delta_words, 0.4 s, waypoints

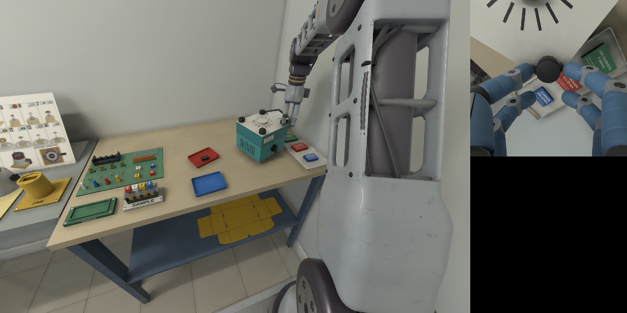R 224 334 658, 0 100 0, 28 0 96, 32, tips 18 -24 147, 18 24 147, -18 23 146, -18 -24 146. Base. Head -19 39. Camera 503, 0 63 78, 100 0 0

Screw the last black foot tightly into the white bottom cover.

R left 4 up 1 away 17 ccw 55 open 1t500500500i500500500m500499500r500500500
